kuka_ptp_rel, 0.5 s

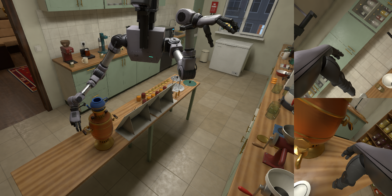R joints 3 32 68 62 -50 -51, 435 -475 161, -3 0 -100, 90 43 -2, 82, tips 15 -2 124, 25 95 126, 5 95 126, -11 40 66, -27 38 59. L joints 72 17 118 137 110 164, 511 433 955, 27 67 -69, -50 -51 -69, 96, tips 15 12 123, 26 -105 124, 5 -106 125, -16 -106 122, -40 -102 103. Torso joints 696. Base. Camera 1314 210 1117, -82 -12 -55, -16 99 4

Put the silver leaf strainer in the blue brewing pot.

R: PTP_REL {A1 -11.51, A2 -3.37, A3 0.39, A4 1.24, A5 15.09, A6 0.83}
R: GRIP(82.1)
L: PTP_REL {A1 0.03, A2 -0.04, A3 -0.07, A4 -0.02, A5 -0.06, A6 0.04}
